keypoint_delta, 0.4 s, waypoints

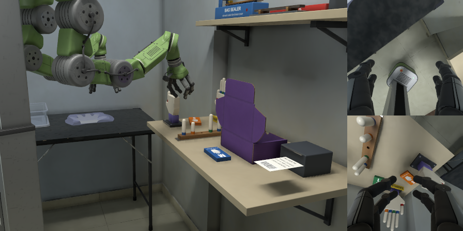R 43 256 1466, 24 91 34, -80 -2 60, 35, tips 19 -25 146, 18 25 147, -18 25 146, -18 -25 146. L -357 282 1695, 9 99 5, 96 -8 -27, 126, tips 18 74 147, 18 -74 147, -18 -74 147, -18 74 147. Base. Camera 430, 0 24 97, 100 -1 0

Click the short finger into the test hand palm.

R534563410515500444548502483t500500500i500500500m500499500r500500500 L500500500500500500500500500
